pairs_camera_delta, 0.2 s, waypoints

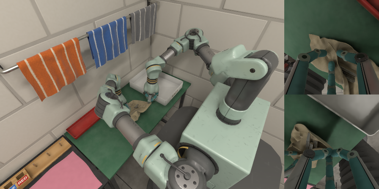R 51 38 965, -3 75 66, 78 43 -45, 0, tips 0 -6 142, 1 4 139, -10 -2 142. L -122 131 964, 17 87 46, -40 -36 84, 29, tips 0 23 146, 19 -11 146, -20 -12 145. Base. Camera 1625, -3 -70 -72

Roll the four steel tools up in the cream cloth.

R: position x=+0 y=+0 z=+0 grip=+27 thumb thumb_x=+0 thumb_y=+20 thumb_z=-15 index index_x=-22 index_y=-16 index_z=-21 middle middle_x=+31 middle_y=-10 middle_z=-25 | L: position x=+3 y=+2 z=-3 grip=-29 thumb thumb_x=+0 thumb_y=-24 thumb_z=-12 index index_x=-29 index_y=+17 index_z=-19 middle middle_x=+28 middle_y=+17 middle_z=-18 | base forward=+0 left=+0 turn_left=+0.0
